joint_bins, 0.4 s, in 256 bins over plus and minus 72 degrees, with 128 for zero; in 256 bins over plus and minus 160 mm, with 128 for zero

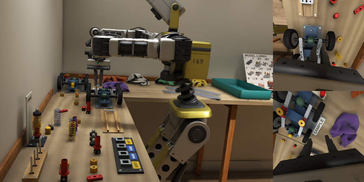R joints 112 74 -111 88 -84 90 -124, 430 -459 151, 0 0 -100, -68 -73 0, 44. L joints 88 -5 -89 83 -91 91 -7, 375 -108 112, -1 1 -100, 100 -9 -1, 13. Torso joints 372. Base. Camera 291 1311 384, -8 -98 -21, -100 6 7

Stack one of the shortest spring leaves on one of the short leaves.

128 128 128 128 128 128 128 102 128 110 127 102 128 127 135 1 128 128 128 128
